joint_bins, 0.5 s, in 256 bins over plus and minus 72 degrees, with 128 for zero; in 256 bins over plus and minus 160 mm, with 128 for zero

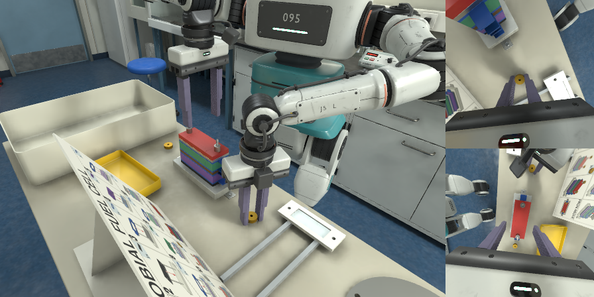R joints 109 23 -99 93 -73 88 -8, 456 -73 186, 0 0 -100, 97 -24 0, 75. L joints 89 22 -104 78 92 -76 108, 525 114 15, -1 0 -100, -80 60 1, 26. Torso joints 330. Base. Camera 930 305 499, -69 -46 -56, -56 83 1

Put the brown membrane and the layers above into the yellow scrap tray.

128 128 128 128 128 128 128 149 128 128 128 128 128 128 128 95 128 128 128 128
